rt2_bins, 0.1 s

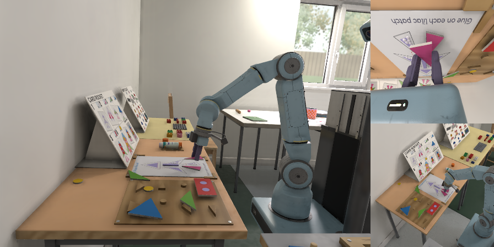R 458 -14 47, 18 4 -98, -24 97 -1, 24. Base. Camera 571 870 349, -7 -98 -19, -100 6 6

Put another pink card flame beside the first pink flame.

0 129 120 125 128 129 131 191 128 128 128
